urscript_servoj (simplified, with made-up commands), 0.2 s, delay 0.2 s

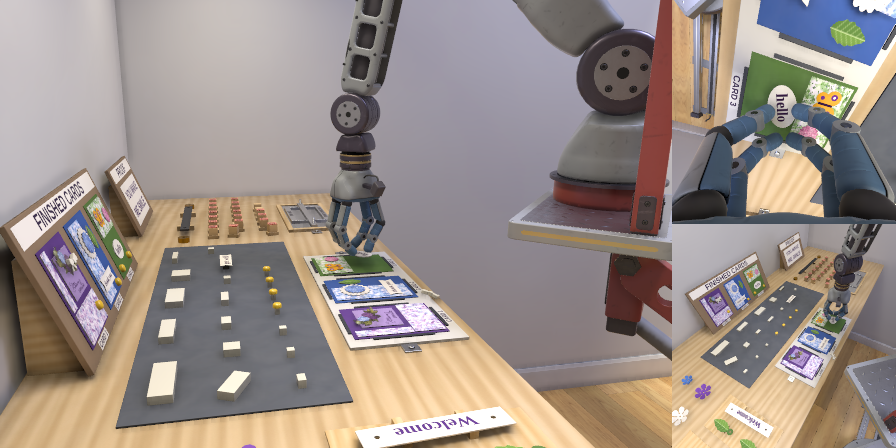R joints -10 42 126 1 13 -53, 668 73 37, -1 0 -100, 47 88 0, 17, tips 18 -17 147, 18 16 147, -18 9 144, -18 -10 144. Torso joints 484. Base. Camera 142 1018 351, 50 -83 -24, -86 -52 0
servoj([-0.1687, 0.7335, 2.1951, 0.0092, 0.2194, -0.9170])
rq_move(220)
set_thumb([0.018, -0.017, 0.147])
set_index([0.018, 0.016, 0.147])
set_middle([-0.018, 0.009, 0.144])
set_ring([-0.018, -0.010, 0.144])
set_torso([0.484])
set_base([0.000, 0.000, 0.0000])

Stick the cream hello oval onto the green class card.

servoj([-0.1400, 0.7602, 2.2189, 0.0059, 0.1719, -0.6073])
rq_move(250)
set_thumb([0.018, -0.013, 0.145])
set_index([0.018, 0.008, 0.144])
set_middle([-0.018, 0.010, 0.145])
set_ring([-0.018, -0.009, 0.144])
